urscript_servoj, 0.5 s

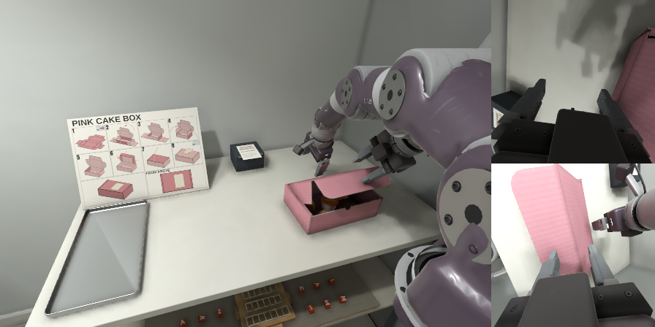R joints -22 14 54 96 1 -19 -73, 467 -29 1051, 53 21 -82, 84 1 54, 50. L joints -17 78 15 35 0 28 -68, 676 2 954, 40 -12 -91, -92 -10 -39, 90. Torso joints 883. Base. Camera 1 410 1418, 83 -20 -53, -24 -97 -1
servoj([-0.3786, 0.2519, 0.9374, 1.6729, 0.0148, -0.3262, -1.2795]) # right
rq_move(118) # right
servoj([-0.2970, 1.3660, 0.2536, 0.6076, -0.0068, 0.4815, -1.1896]) # left
rq_move(10) # left
set_torso([0.883])
set_base([0.000, 0.000, 0.0000])

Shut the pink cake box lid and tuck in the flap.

servoj([-0.3678, 0.3685, 0.9531, 1.5816, -0.0045, -0.3678, -1.2710]) # right
servoj([-0.3117, 1.3465, 0.2896, 0.6357, 0.0114, 0.4331, -1.1854]) # left
set_base([0.000, 0.000, -0.0004])
